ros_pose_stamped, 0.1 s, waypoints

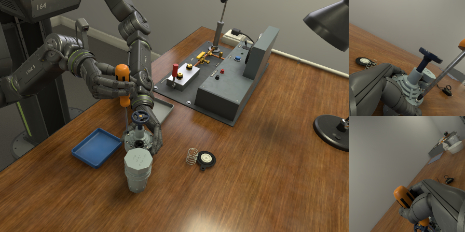R 573 -217 243, 89 44 -10, 44 -90 2, 8, tips 14 29 103, 20 51 104, 5 49 104, -8 36 47, -18 35 43. L 601 -222 70, 8 -95 -31, -100 -8 -1, 71, tips 11 1 104, 18 -87 105, 3 -79 107, -11 -77 103, -23 -77 90. Camera 840 -581 566, -29 69 -67, 87 49 12
right_pose: {position: {x: 0.5730, y: -0.2167, z: 0.2433}, orientation: {x: -0.721, y: -0.175, z: -0.655, w: 0.145}}
right_gripper: {position: 0.0083}
right_thumb: {thumb_x: 0.0138, thumb_y: 0.0292, thumb_z: 0.1031}
right_index: {index_x: 0.0201, index_y: 0.0514, index_z: 0.1041}
right_middle: {middle_x: 0.0053, middle_y: 0.0490, middle_z: 0.1037}
right_ring: {ring_x: -0.0081, ring_y: 0.0361, ring_z: 0.0469}
right_little: {little_x: -0.0181, little_y: 0.0347, little_z: 0.0430}
left_pose: {position: {x: 0.6011, y: -0.2222, z: 0.0700}, orientation: {x: 0.593, y: -0.550, z: 0.435, w: 0.395}}
left_gripper: {position: 0.0714}
left_thumb: {thumb_x: 0.0110, thumb_y: 0.0013, thumb_z: 0.1044}
left_index: {index_x: 0.0179, index_y: -0.0868, index_z: 0.1049}
left_middle: {middle_x: 0.0030, middle_y: -0.0786, middle_z: 0.1067}
left_ring: {ring_x: -0.0108, ring_y: -0.0772, ring_z: 0.1027}
left_little: {little_x: -0.0230, little_y: -0.0774, little_z: 0.0903}

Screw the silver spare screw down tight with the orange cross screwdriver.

right_pose: {position: {x: 0.5760, y: -0.2184, z: 0.2440}, orientation: {x: -0.735, y: -0.060, z: -0.674, w: 0.048}}
right_gripper: {position: 0.0000}
right_thumb: {thumb_x: 0.0119, thumb_y: 0.0468, thumb_z: 0.0957}
right_index: {index_x: 0.0188, index_y: 0.0443, index_z: 0.1013}
right_middle: {middle_x: 0.0051, middle_y: 0.0448, middle_z: 0.1017}
right_ring: {ring_x: -0.0082, ring_y: 0.0361, ring_z: 0.0471}
right_little: {little_x: -0.0176, little_y: 0.0343, little_z: 0.0432}
left_pose: {position: {x: 0.6010, y: -0.2220, z: 0.0693}, orientation: {x: 0.598, y: -0.548, z: 0.431, w: 0.396}}
left_gripper: {position: 0.0570}
left_thumb: {thumb_x: 0.0132, thumb_y: -0.0187, thumb_z: 0.1055}
left_index: {index_x: 0.0173, index_y: -0.0781, index_z: 0.1069}
left_middle: {middle_x: 0.0026, middle_y: -0.0645, middle_z: 0.1053}
left_ring: {ring_x: -0.0097, ring_y: -0.0760, ring_z: 0.1029}
